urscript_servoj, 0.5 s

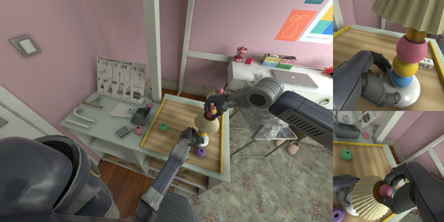R joints 41 89 -85 100 80 -60 19, 491 -56 256, 0 0 -100, 74 68 0, 18, tips 12 31 123, 25 65 125, 5 64 124, -10 43 56, -22 42 51. L joints 65 -24 -81 92 -32 -31 63, 477 -29 44, 39 -56 -73, -87 -49 -8, 58, tips 16 -11 124, 24 -83 125, 6 -84 125, -10 -40 66, -21 -40 59. Torso joints 575. Base. Camera 91 36 675, 63 20 -75, 31 -95 1
servoj([0.7155, 1.5600, -1.4824, 1.7460, 1.3943, -1.0388, 0.3329]) # right
rq_move(207) # right
set_thumb([0.012, 0.031, 0.123]) # right
set_index([0.025, 0.065, 0.125]) # right
set_middle([0.005, 0.064, 0.124]) # right
set_ring([-0.010, 0.043, 0.056]) # right
set_little([-0.022, 0.042, 0.051]) # right
servoj([1.1364, -0.4178, -1.4066, 1.6091, -0.5623, -0.5455, 1.1037]) # left
rq_move(102) # left
set_thumb([0.016, -0.011, 0.124]) # left
set_index([0.024, -0.083, 0.125]) # left
set_middle([0.006, -0.084, 0.125]) # left
set_ring([-0.010, -0.040, 0.066]) # left
set_little([-0.021, -0.040, 0.059]) # left
set_torso([0.575])
set_base([0.000, 0.000, 0.0000])

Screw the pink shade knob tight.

servoj([0.7084, 1.5744, -1.4955, 1.7612, 1.3326, -1.0518, 0.4495]) # right
rq_move(248) # right
set_thumb([0.023, 0.062, 0.109]) # right
set_index([0.021, 0.047, 0.119]) # right
set_middle([0.005, 0.051, 0.118]) # right
set_little([-0.021, 0.041, 0.051]) # right
servoj([1.1465, -0.4141, -1.4079, 1.5839, -0.5706, -0.5411, 1.1022]) # left
rq_move(98) # left
set_thumb([0.004, -0.009, 0.124]) # left
set_index([0.023, -0.083, 0.125]) # left
set_middle([0.005, -0.084, 0.126]) # left
set_base([0.000, 0.000, -0.0007])
